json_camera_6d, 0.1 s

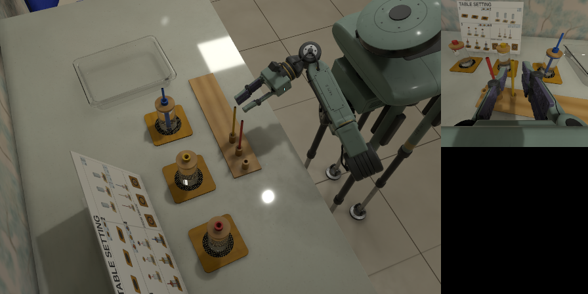R 75 -137 1255, -81 59 2, -52 -73 44, 29. Base. Camera 2236, 2 -53 -85
{"arm": {"position": [0.075, -0.137, 1.255], "rotation": [-0.275, -0.347, -0.897, -0.517, -0.733, 0.442], "gripper": 0.029}, "base": [0.000, 0.000, 0.000]}

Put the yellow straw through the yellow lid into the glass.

{"arm": {"position": [0.058, -0.121, 1.254], "rotation": [-0.290, -0.355, -0.889, -0.464, -0.760, 0.455], "gripper": 0.029}, "base": [0.000, 0.000, 0.000]}
